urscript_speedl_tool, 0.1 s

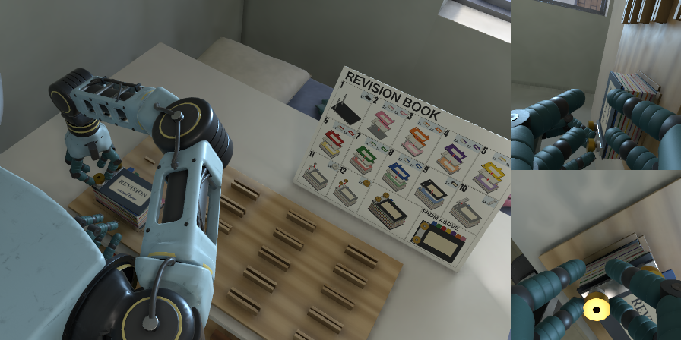R -266 808 644, 0 100 0, 87 0 49, 14, tips 19 -16 131, 19 15 131, -19 18 132, -19 -17 132. L -212 792 491, 53 10 85, 10 98 -18, 17, tips 19 17 131, 19 -16 131, -19 -16 131, -19 16 131. Base. Camera 897, 7 77 64, 100 -9 0

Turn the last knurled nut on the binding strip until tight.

speedl(in_tool([0.000, 0.000, 0.000, 0.00, 0.00, 0.00]), a=5) # right
rq_move(221) # right
set_thumb([0.000, 0.000, 0.000]) # right
set_index([0.000, 0.000, 0.000]) # right
set_middle([0.000, 0.000, 0.000]) # right
set_ring([0.000, 0.000, 0.000]) # right
speedl(in_tool([0.000, 0.000, 0.000, 0.00, 0.00, 0.00]), a=5) # left
rq_move(216) # left
set_thumb([0.000, 0.000, 0.000]) # left
set_index([0.000, 0.000, 0.000]) # left
set_middle([0.000, 0.000, 0.000]) # left
set_ring([0.000, 0.000, 0.000]) # left
set_base([0.000, 0.000, 0.00])
